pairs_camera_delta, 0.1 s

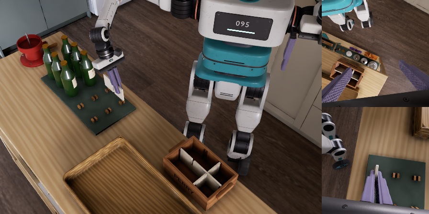R -182 -74 1461, 23 81 54, -74 51 -44, 5. L 438 -114 1001, 0 66 75, 97 18 -16, 128. Base. Camera 1140, 0 -66 -75

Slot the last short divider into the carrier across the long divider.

R: position x=+9 y=-18 z=-44 rotation rx=+0.0 ry=+2.3 rz=+2.7 grip=-5 | L: position x=+0 y=+0 z=+0 | base forward=+0 left=+0 turn_left=+0.0
